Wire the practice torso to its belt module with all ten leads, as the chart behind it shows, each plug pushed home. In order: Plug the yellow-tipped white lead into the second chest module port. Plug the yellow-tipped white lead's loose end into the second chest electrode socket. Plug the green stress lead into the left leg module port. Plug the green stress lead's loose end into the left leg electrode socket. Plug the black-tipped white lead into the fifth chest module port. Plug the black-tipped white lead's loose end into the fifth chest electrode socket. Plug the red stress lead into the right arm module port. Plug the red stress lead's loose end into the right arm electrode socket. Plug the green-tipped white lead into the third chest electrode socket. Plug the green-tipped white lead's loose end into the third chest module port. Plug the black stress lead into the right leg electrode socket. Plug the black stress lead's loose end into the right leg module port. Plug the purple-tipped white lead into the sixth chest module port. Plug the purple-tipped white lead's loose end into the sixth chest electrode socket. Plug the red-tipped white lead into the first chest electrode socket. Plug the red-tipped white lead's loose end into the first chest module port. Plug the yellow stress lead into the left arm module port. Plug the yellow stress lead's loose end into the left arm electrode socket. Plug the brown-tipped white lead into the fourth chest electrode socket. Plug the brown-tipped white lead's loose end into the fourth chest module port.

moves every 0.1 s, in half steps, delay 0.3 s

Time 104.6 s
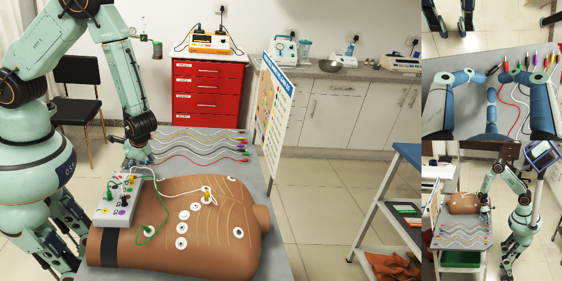C530 R438647462478587544558475577025t500480633i518511632m482510633e422511442

R495520508501498502500
R498518504
R498514501
R500506500
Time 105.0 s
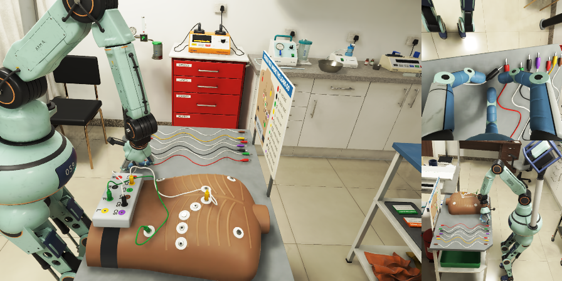C530 R437650464477586545557475578025t500480633i518511632m482510633e424514443

R500502500
hold
hold
R500502500t500505500i496497500m504498500
R500504500
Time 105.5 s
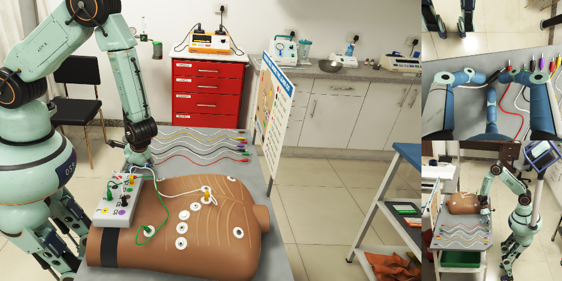C530 R437653464477587544557475578025t500480632i518511632m482510632e426516443

R500506500t500505500
R500506500t500504500i496498500m503497500
Ri496498500m503497500
R499508503t500504500i500500501m503497500
Rt500504500m503497500
